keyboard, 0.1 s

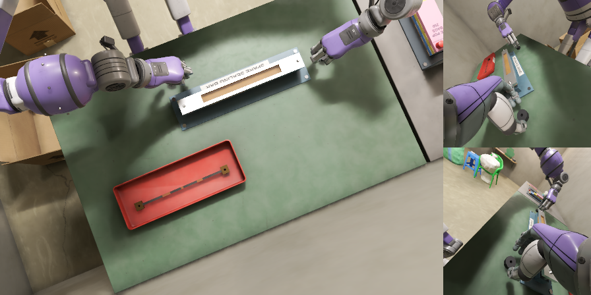R -127 895 267, 0 100 0, 95 0 30, 37, tips 15 21 125, 24 73 125, 6 73 125, -10 40 66. L 284 895 339, 0 100 0, 89 0 46, 38, tips 15 -20 124, 23 -73 125, 6 -73 125, -10 -40 66. Base. Camera 933, 1 100 9, 100 -1 0

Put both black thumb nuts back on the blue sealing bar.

R> f3 L> f3 s1 x1
